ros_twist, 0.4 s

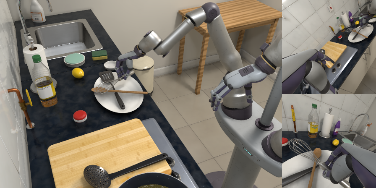R 555 -464 1002, 28 19 -94, 62 -78 3, 14, tips 18 34 137, 24 66 138, 5 63 138, -13 60 134. L 381 118 1219, 0 0 -100, -93 37 0, 106, tips 17 12 136, 28 -115 137, 5 -116 138, -18 -116 134. Camera 943 616 1810, -32 -71 -63, -91 42 -1

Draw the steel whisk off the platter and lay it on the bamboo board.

right_twist: {linear: {x: 0.032, y: 0.065, z: 0.115}, angular: {x: -0.02, y: 0.03, z: -0.08}}
right_gripper: {position: 0.000}
right_thumb: {thumb_x: 0.000, thumb_y: 0.000, thumb_z: 0.000}
right_index: {index_x: 0.000, index_y: 0.000, index_z: 0.000}
right_middle: {middle_x: 0.000, middle_y: 0.000, middle_z: 0.000}
right_ring: {ring_x: 0.000, ring_y: 0.000, ring_z: 0.000}
left_twist: {linear: {x: 0.000, y: 0.000, z: 0.000}, angular: {x: 0.00, y: 0.00, z: 0.00}}
left_gripper: {position: 0.106}
left_thumb: {thumb_x: 0.000, thumb_y: 0.000, thumb_z: 0.000}
left_index: {index_x: 0.000, index_y: 0.000, index_z: 0.000}
left_middle: {middle_x: 0.000, middle_y: 0.000, middle_z: 0.000}
left_ring: {ring_x: 0.000, ring_y: 0.000, ring_z: 0.000}
